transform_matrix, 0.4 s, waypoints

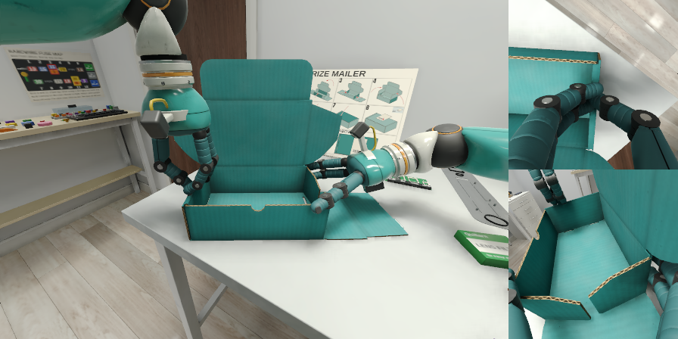R 504 -120 57, 11 93 -36, 97 -18 -18, 126, tips 0 -95 135, 12 70 146, -12 65 147. L 469 85 88, 1 -3 -100, 3 100 -3, 0, tips 0 4 144, 12 3 143, -12 -5 145. Base. Head -3 27. Camera 200 -5 249, 89 -5 -45, -5 -100 0
right matrix: 0.234 0.966 0.108 0.504 0.328 -0.183 0.927 -0.120 0.915 -0.182 -0.360 0.057; gripper: 0.126; thumb: 0.000 -0.095 0.135; index: 0.012 0.070 0.146; middle: -0.012 0.065 0.147
left matrix: -0.999 0.034 0.007 0.469 0.034 0.999 -0.027 0.085 -0.008 -0.027 -1.000 0.088; gripper: 0.000; thumb: 0.000 0.004 0.144; index: 0.012 0.003 0.143; middle: -0.012 -0.005 0.145
base: 0.000 0.000 0.000
head: -0.052 0.471

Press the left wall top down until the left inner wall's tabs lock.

right matrix: 0.216 0.970 0.110 0.502 0.327 -0.179 0.928 -0.119 0.920 -0.165 -0.355 0.054; thumb: 0.000 -0.088 0.139
left matrix: -1.000 0.018 -0.003 0.470 0.019 0.999 -0.034 0.089 0.002 -0.034 -0.999 0.090; thumb: 0.000 -0.009 0.136; index: 0.012 0.005 0.141; middle: -0.012 0.003 0.141
head: -0.059 0.464
